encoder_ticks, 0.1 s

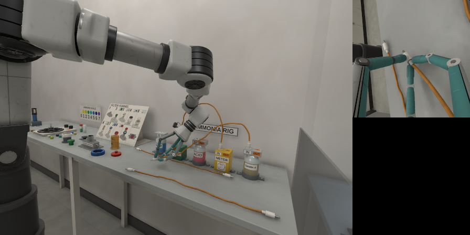R joints 83 32 -107 73 133 -78 70, 511 -104 45, -49 46 -74, 56 -49 -67, 11, tips 0 -18 199, 8 3 196, -8 3 196. Torso joints 448. Base. Camera -36 -650 358, 77 62 -14, 63 -77 3
2993,2416,836,2878,3560,1165,2849,11,0,-18,199,8,3,196,-8,3,196,448,0,0,2048

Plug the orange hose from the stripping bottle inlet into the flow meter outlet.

3065,2496,838,2994,3534,1199,2815,0,0,-17,199,0,2,193,1,1,193,448,0,0,2048
